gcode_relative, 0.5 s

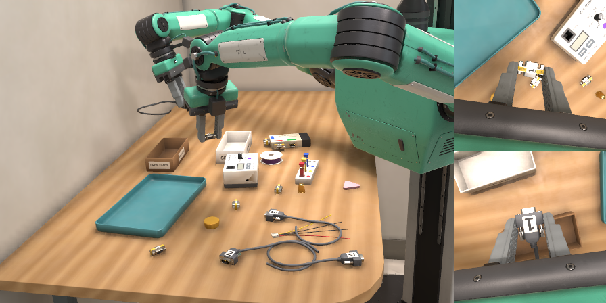R 463 -424 181, -23 22 -95, 70 71 -1, 32. L 522 -143 170, -3 -29 -96, -100 8 0, 30. Base. Camera 1000 885 557, -42 -83 -36, -88 47 -7

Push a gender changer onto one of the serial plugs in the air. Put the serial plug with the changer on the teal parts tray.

T1 G91 G1 X52.5 Y104.1 Z1.6 A5.8 B5.2 C-29.4 S22.1
T2 G91 G1 X23.5 Y-35.4 Z7.0 A0.0 B0.1 C3.7 S20.3
